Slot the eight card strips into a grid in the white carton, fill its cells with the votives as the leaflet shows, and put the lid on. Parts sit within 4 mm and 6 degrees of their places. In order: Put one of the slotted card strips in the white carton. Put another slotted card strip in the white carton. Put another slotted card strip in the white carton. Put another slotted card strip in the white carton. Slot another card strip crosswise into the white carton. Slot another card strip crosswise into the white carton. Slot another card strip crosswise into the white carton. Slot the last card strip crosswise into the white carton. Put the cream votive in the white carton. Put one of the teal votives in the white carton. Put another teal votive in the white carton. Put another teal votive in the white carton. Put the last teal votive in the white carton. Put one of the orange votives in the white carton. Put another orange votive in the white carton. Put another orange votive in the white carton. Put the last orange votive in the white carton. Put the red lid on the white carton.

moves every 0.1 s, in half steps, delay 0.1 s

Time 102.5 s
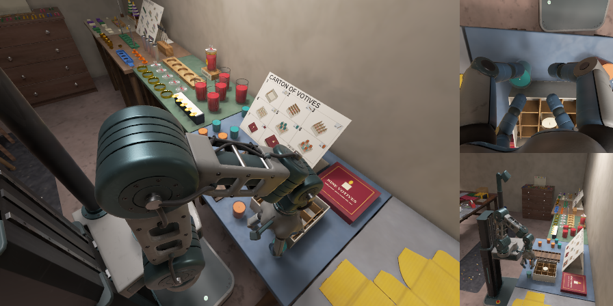C547 R538645308500600500507500600056t500462657i537500657m500537657r463500658e480543286

R526500479
R512500491
hold
R500498500
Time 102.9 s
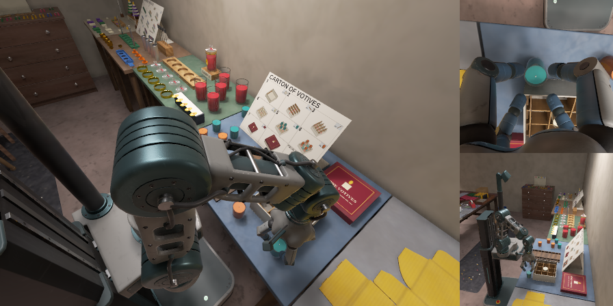C547 R543645304500600500506500600056t500462657i537500657m500537657r463500658e484543286

hold
R500502500
R500514500500498500500
R500526500
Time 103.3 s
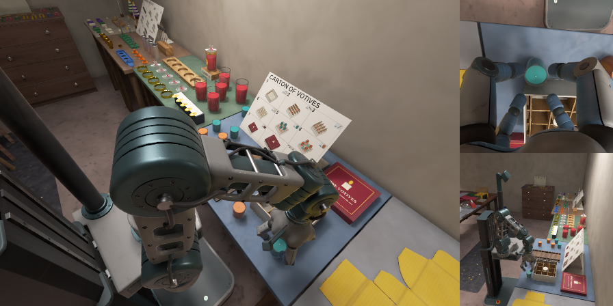C547 R543646304500600500505500600056t500462657i537500657m500537657r463500658e484543286

R503536501
R501540502
R500534500
R499524498
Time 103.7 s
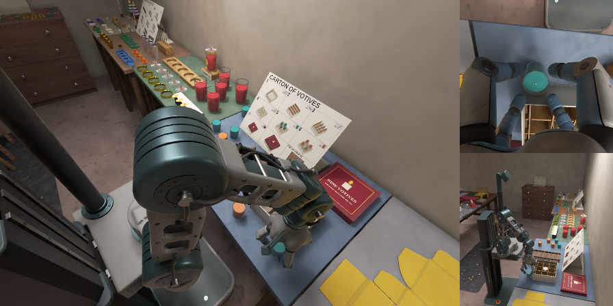C547 R543653304500600500505500600056t500462657i537500657m500537657r463500658e488544288

R500514500
hold
hold
Rr499500500
hold
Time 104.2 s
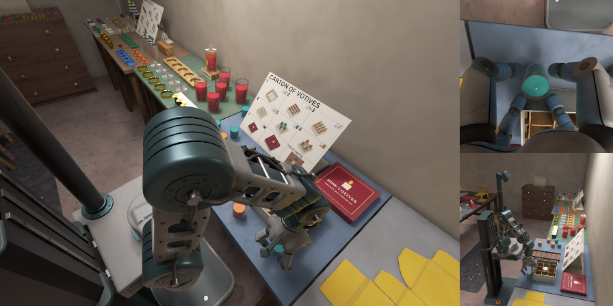C547 R543656304500600500505500600056t500462657i537500657m500537657r463500658e490544288

Rt500508500i492500500m500495500r505500500
Rt500510500i491500500
Rt500505500i496500500m500495500r505500500
Rt500504500i496500500m500495500r505500500
Rt500501500i499500500m500499500r502500500
Rt500505498i492500497m500492497r508500497
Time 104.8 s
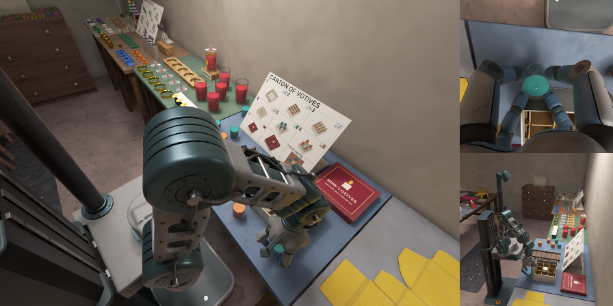C547 R544656304500600500505500600042t500471657i529500657m500532658r468500658e490544288

Rt500509496i486500494m500485494r515500494
Rt500512495i482500492m500481492r519500492
R500496500i484500493
R500486500
R500472500t500510496
R500452500
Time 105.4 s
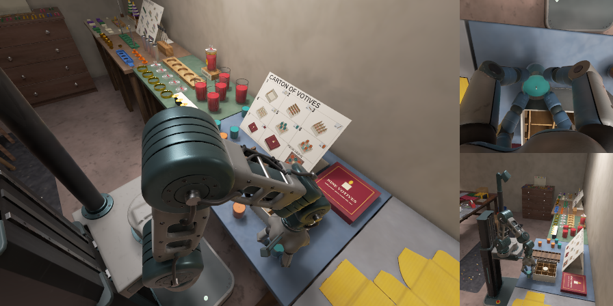C547 R543655304500600500505500600040t500473657i528500656m500531657r469500657e489544288

R500434500
R501424504
R501430513
R505450530498502501500
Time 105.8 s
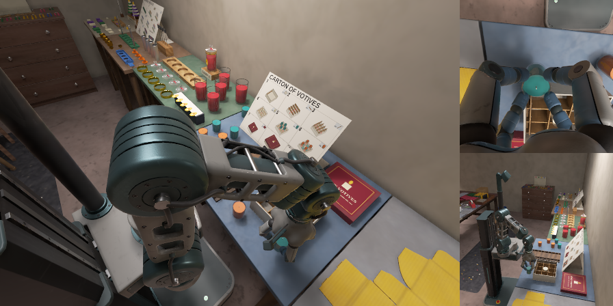C547 R543642304501600500505500600040t500473657i528500656m500531657r469500657e482543286

R510470552498504501500
R513486577501506502500
R513498587501506502500
R514506585500506500500
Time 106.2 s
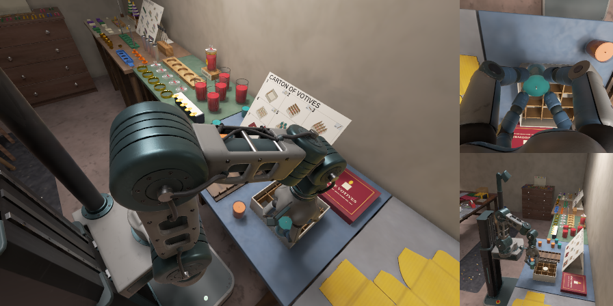C547 R545634314500600500507500600040t500473657i528500656m500531657r469500657e483543289

R511510571e536506527
R506510549
R501510525
R503506512502500499500
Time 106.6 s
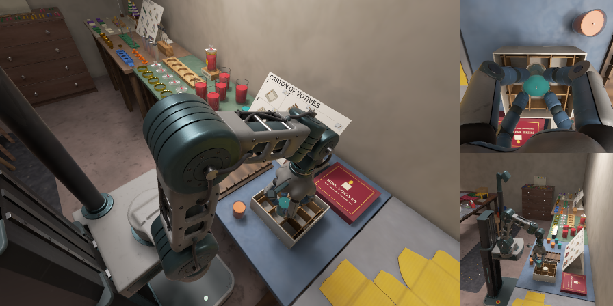C547 R548636329500600499510501599040t500473657i528500656m500531657r469500657e491544295

hold
hold
hold
R497510499
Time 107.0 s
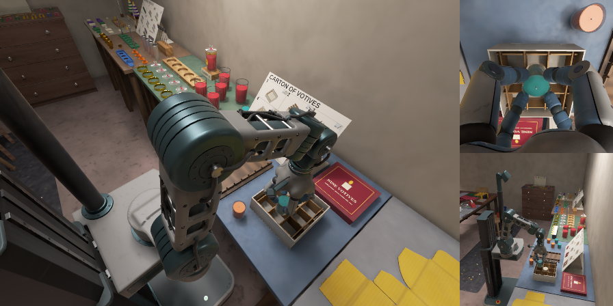C547 R548637331500600500510500599040t500473657i528500656m500531657r469500657e492544296

R497520497
R497530497
R499536498502500499500
R499538498
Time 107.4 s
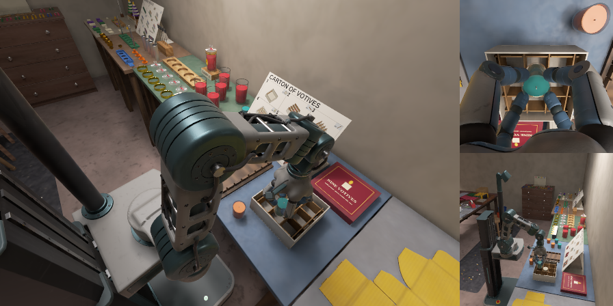C547 R548641330500600500510500599040t500473657i528500656m500531657r469500657e493544296

R500538500
R500538500
R500538500
R500530500
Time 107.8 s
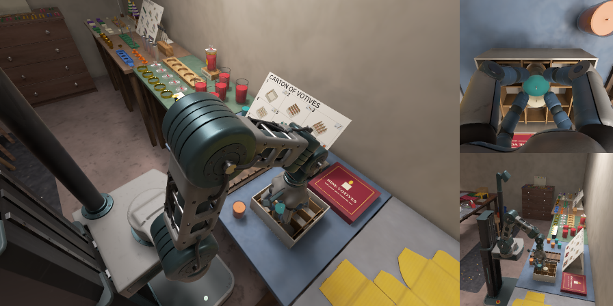C547 R548649330500600501510499599040t500473657i528500656m500531657r469500657e496545298

R500522500
hold
hold
R500500500
